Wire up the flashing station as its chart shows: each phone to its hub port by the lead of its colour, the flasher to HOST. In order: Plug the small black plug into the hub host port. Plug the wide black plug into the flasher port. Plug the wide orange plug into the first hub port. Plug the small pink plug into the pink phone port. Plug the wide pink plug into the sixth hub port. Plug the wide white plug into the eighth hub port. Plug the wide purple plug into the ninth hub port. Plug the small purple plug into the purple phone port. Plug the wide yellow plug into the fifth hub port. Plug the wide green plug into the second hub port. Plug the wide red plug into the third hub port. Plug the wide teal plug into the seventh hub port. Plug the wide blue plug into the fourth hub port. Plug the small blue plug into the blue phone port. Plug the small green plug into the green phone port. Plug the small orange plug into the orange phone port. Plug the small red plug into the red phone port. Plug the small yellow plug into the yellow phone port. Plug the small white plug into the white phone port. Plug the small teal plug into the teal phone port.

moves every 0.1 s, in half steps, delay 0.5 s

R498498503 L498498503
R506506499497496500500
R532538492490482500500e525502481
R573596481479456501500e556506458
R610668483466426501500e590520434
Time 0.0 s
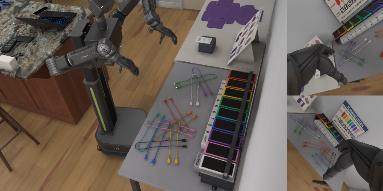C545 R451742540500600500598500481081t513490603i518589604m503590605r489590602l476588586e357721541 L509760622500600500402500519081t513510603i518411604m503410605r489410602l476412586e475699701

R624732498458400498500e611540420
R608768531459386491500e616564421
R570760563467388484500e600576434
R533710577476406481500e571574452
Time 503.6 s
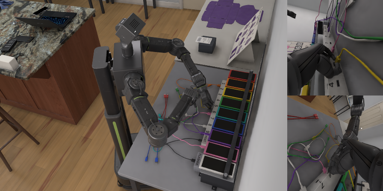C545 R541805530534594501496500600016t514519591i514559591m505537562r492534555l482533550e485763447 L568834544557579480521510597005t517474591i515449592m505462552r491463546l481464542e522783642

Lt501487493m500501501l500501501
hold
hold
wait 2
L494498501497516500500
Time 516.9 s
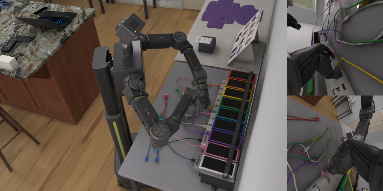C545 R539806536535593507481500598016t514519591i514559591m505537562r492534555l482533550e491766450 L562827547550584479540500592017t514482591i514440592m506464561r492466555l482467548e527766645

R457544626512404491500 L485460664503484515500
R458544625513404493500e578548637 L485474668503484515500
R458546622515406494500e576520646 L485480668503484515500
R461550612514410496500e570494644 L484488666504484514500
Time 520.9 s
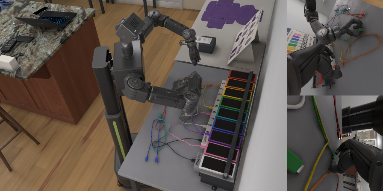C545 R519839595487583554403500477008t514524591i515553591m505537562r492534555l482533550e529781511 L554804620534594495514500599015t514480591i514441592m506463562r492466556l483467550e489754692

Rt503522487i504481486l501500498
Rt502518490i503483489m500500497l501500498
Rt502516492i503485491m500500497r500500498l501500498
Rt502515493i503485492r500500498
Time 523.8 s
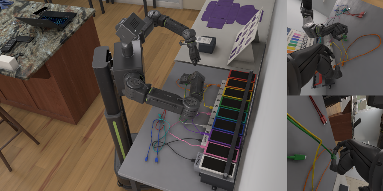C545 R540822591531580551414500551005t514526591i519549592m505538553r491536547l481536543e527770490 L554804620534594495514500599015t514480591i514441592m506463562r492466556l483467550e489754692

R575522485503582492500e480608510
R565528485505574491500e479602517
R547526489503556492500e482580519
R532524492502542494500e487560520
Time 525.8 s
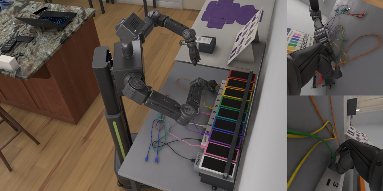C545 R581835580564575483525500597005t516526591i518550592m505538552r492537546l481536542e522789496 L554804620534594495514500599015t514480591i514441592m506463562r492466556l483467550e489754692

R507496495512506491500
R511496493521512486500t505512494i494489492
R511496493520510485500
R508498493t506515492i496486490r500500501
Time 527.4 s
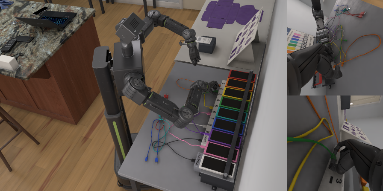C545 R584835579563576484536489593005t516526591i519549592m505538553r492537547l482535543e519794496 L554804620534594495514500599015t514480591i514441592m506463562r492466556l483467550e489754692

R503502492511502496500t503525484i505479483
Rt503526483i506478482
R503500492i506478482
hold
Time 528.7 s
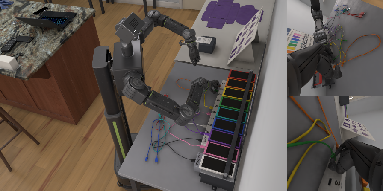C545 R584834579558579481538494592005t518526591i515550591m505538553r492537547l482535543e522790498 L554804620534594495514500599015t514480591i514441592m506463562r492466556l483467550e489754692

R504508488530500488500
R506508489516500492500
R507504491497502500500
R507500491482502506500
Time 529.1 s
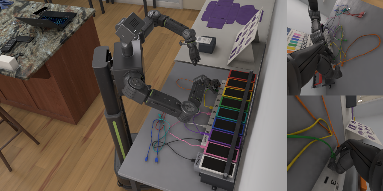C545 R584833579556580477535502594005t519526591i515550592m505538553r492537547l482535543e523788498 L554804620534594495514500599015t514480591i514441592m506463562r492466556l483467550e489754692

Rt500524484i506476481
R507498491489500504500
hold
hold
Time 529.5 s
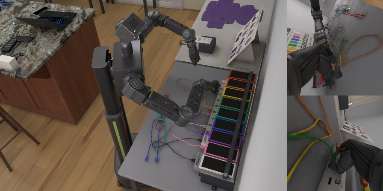C545 R584834579560579488535488593005t519527590i515551592m505538553r492537547l482535543e520792495 L554804620534594495514500599015t514480591i514441592m506463562r492466556l483467550e489754692

hold
hold
R503500492t499513493i503486492
R502500494t500501500i500499500
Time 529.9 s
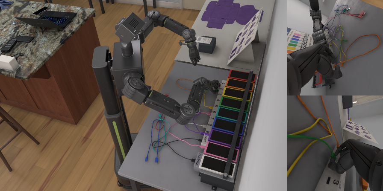C545 R584834579558579482535496594005t519527591i515551592m505538553r492537547l482535543e522789497 L554804620534594495514500599015t514480591i514441592m506463562r492466556l483467550e489754692

R500500497t500499500i500501500
R496500499t500498500i500502500
R488500506500502503500t500497500i500502500
R480500510498506506500t500497500i500502500
R476500511498508509500t498493500i499507500m500499504r500498502l500500502
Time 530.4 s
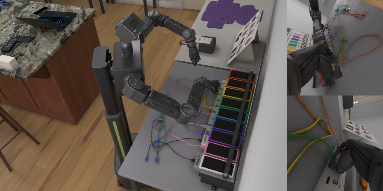C545 R585834579558579481535497594005t519527590i515551592m505538553r492537547l482535543e522789497 L554804620534594495514500599015t514480591i514441592m506463562r492466556l483467550e489754692

R477502510498510509500t497495500i499506500m500498506r500499502l500499503
R482502506t496497500m500498506r500499504l500498505
Rt497500500m500500505r500499503
Rm500501504r500497504l500500503
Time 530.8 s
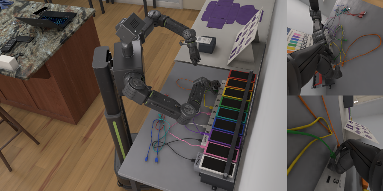C545 R584834579557580481536497593009t519524591i515553592m505538553r492537547l482535543e522789498 L555804619534594495514500599015t514480591i514441592m506463562r492466556l483467550e489754692

Rr500498503l501500501
Rr500499503l501500501
R498498499m500500501l501500501
R501500498500490500500l500500501
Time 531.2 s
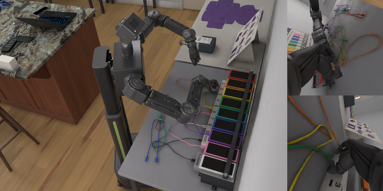C545 R581835581553582477540500592016t516519591i514559592m505536559r492535550l481533547e522790500 L554804620534594495514500599015t514480591i514441592m506463562r492466556l483467550e489754692

R504502498499474502500r500501501l500500501e507478485
R507506495500458503500
R508506493500450503500
R508512493502456501500
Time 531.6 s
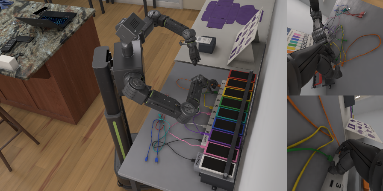C545 R580835581552582477540500591016t514520591i514559592m505537562r492533554l482533549e522790500 L554804620534594495514500599015t514480591i514441592m506463562r492466556l483467550e489754692

R504520495
R500524497
R498518499502496501500
hold
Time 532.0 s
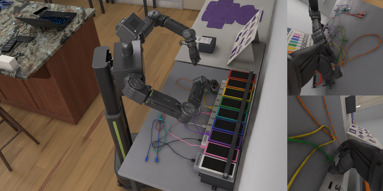C545 R581836581555583487522501598016t514520591i514559592m505537562r492534555l482533550e523786497 L554804620534594495514500599015t514480591i514441592m506463562r492466556l483467550e489754692

hold
hold
Rt500503500i500497500
Rt500505500i500495500
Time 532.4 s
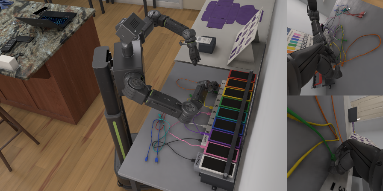C545 R582839581556583494511500599016t514520591i514559592m505537562r492534555l482533550e524785496 L554804620534594495514500599015t514480591i514441592m506463562r492466556l483467550e489754692

Ri501495500
R498500496i501495500
Ri501495500
Rt500501500i500495500
Rt500502500i500495500
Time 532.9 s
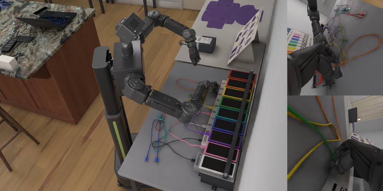C545 R582839581555583494510500599014t514521590i514558592m505537562r492534555l482533550e524785496 L554804620534594495514500599015t514480591i514441592m506463562r492466556l483467550e489754692

Rt501500500i500499500
Rt501509496i502491495m500500499r500500499l500500499
Rt503518489i504483488m500500497r500500498l500500498
Rt503525484i505478483l501500498
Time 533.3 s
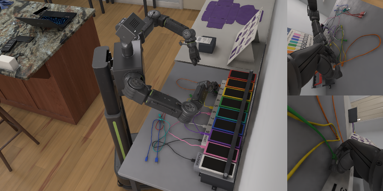C545 R582839581555583494510500599007t514525591i515552592m505537562r492534555l482533550e524785496 L554804620534594495514500599015t514480591i514441592m506463562r492466556l483467550e489754692

Rt503522487i505480485m500500497r500500498l501500498
Rt503524485i505478483m500500497r500500498l501500498
R498500499r500500498
Rm500500497r500500498l500500498
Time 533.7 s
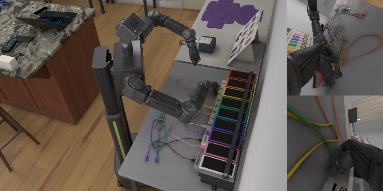C545 R582839581555583494510500599005t514526590i515550591m505537562r492534555l482533549e524785496 L554804620534594495514500599015t514480591i514441592m506463562r492466556l483467550e489754692

Rt503523484r500500498l500500498
hold
Rm500500498r500500498l500501498
hold
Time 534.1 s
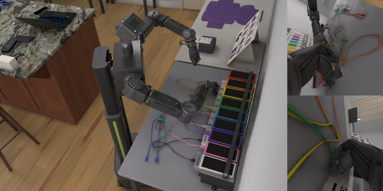C545 R582839581555583494510500599005t515527590i515551591m505537558r492534552l483533547e524785496 L554804620534594495514500599015t514480591i514441592m506463562r492466556l483467550e489754692

hold
R496492499m500501498r499501499l500501499
R490486500498502499500
R490480500499508492500t503521486i505479484
R491480498497516485500t502517489i504482487m500501499r500501499l500501499
R494482495496524479500t501512493i503486491m500501498r500501498
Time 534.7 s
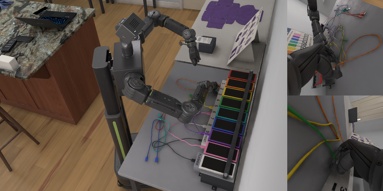C545 R582839581555583494510500599005t515527590i515551592m505537554r492534549l482534544e524785496 L554804620534594495514500599015t514480591i514441592m506463562r492466556l483467550e489754692

R495482496497526478500t499509494i502489493m500500499
R497486498498518483500t500512493i503486492r500501499
Rt500515492i503484490m500499501
Ri503485490r500501500
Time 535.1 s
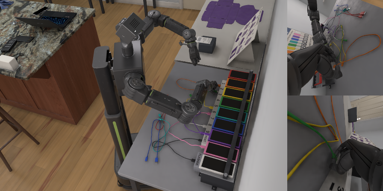C545 R581837581558581491514501599005t516527590i515551592m505538552r491535548l482535543e523786495 L554804620534594495514500599015t514480591i514441592m506463562r492466556l483467550e489754692

Rt500510495i502489494
hold
hold
hold
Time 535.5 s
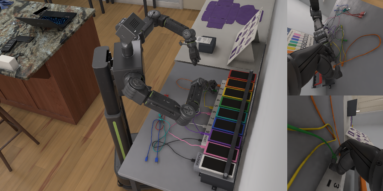C545 R581835580564575483525500597006t515526590i515550591m505538552r492536546l482536542e521790496 L554804620534594495514500599015t514480591i514441592m506463562r492466556l483467550e489754692

R501500496498502496500
R505500494498502493500
R506500492498500493500
R505498494
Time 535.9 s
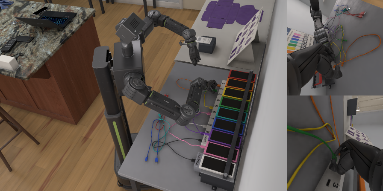C545 R581835580564575483525500597006t515526590i515550592m505538552r492536546l482536542e521790496 L554804620534594495514500599015t514480591i514441592m506463562r492466556l483467550e489754692

R505498494500500497500
R502500494
R501502493502502501500
R499502492502504504500
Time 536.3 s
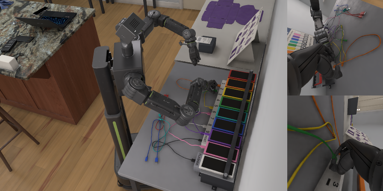C545 R582835580566573482526501597006t515526590i515550592m505538552r492536546l482536542e521791496 L554804620534594495514500599015t514480591i514441592m506463562r492466556l483467550e489754692

R500502490503508510500
R501500493502510514500e509488507
R505494497498514519500t501511495i503488492
R508490499493516522500t502514493i503485490
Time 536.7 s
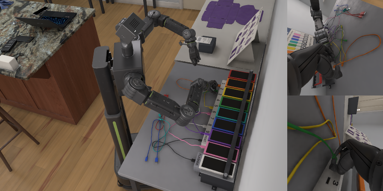C545 R583835579567572482526501597006t515526590i515550592m505538552r492536546l482536542e521791496 L554804620534594495514500599015t514480591i514441592m506463562r492466556l483467550e489754692

R510486500492512519500t502516491i504483488
R508488499497508510500t502519490i504481487
R510496497511504499500t502521488i504480485
R508506493523502493500t503523486i505478483
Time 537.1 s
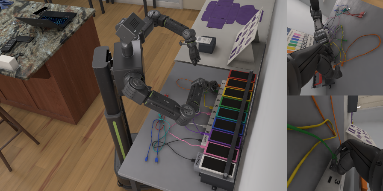C545 R583835579561577479530502595005t514526590i515551591m505538552r492536546l482536542e522790497 L554804620534594495514500599015t514480591i514441592m506463562r492466556l483467550e489754692

R506510492522500492500
R508506493511500496500
R508498493493500502500t502524485
R509490495479500507500
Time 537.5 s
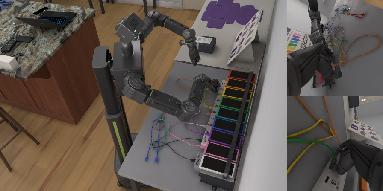C545 R584834579553581475535506593005t515526590i516550591m505538552r492536546l482536542e524787500 L554804620534594495514500599015t514480591i514441592m506463562r492466556l483467550e489754692

R509494495485500506500
R508500493496500502500
R506504492504500498500
hold
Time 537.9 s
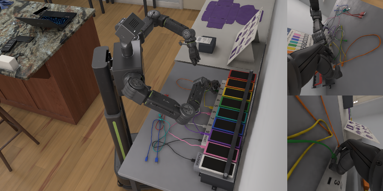C545 R584834579555581481535498593005t516526590i515550591m505538552r492536546l482536542e522790498 L554804620534594495514500599015t514480591i514441592m506463562r492466556l483467550e489754692

hold
hold
R505502494t500519489i504482488
R502500497t500507497i501493497
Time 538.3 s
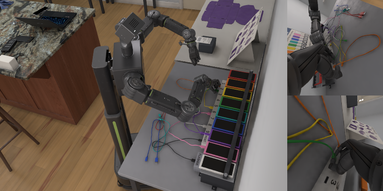C545 R584834579554581477535503594005t516526590i515550591m505538552r492536546l482536542e523788499 L554804620534594495514500599015t514480591i514441592m506463562r492466556l483467550e489754692

R500500497t500499500i500501500
R498498499
R490500503502504501500t500497500i500502500
R482502506503506500500t500497500i500502500
R477504510504508498500t499494500i499506500m500500502r500499501l500499501
